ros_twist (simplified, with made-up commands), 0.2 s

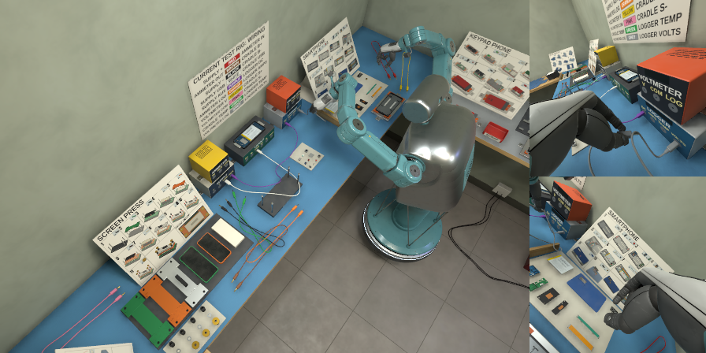R 469 -309 221, 0 4 -100, 100 -7 0, 11, tips 15 28 124, 15 65 125, 6 44 75. L 668 73 136, 40 -9 -91, -26 -97 -1, 0, tips 12 -34 125, 17 -54 126, 7 -45 63. Base. Camera 243 1246 1474, 27 -46 -85, -86 -51 -1

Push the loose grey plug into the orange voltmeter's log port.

right_twist: {linear: {x: 0.000, y: 0.000, z: 0.000}, angular: {x: 0.00, y: 0.00, z: 0.00}}
right_gripper: {position: 0.011}
right_thumb: {thumb_x: 0.000, thumb_y: 0.000, thumb_z: 0.000}
right_index: {index_x: 0.000, index_y: 0.000, index_z: 0.000}
right_middle: {middle_x: 0.000, middle_y: 0.000, middle_z: 0.000}
left_twist: {linear: {x: -0.080, y: 0.030, z: -0.054}, angular: {x: 0.26, y: 0.77, z: -0.29}}
left_gripper: {position: 0.000}
left_thumb: {thumb_x: 0.004, thumb_y: -0.020, thumb_z: -0.010}
left_index: {index_x: 0.002, index_y: 0.018, index_z: -0.010}
left_middle: {middle_x: 0.000, middle_y: 0.000, middle_z: 0.000}
cmd_vel: {linear: {x: 0.000, y: 0.000}, angular: {z: 0.00}}
